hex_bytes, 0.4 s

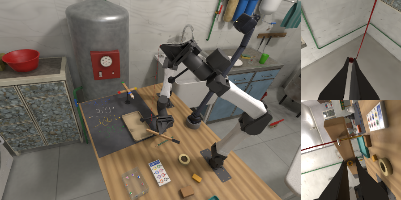R 115 736 594, 16 14 -98, 2 99 15, 17. L 70 252 623, -76 -50 42, -44 -9 -89, 8. Camera 854, 5 64 77, 100 -8 0

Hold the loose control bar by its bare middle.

800800800800800800E908397F97D9800800800EEF
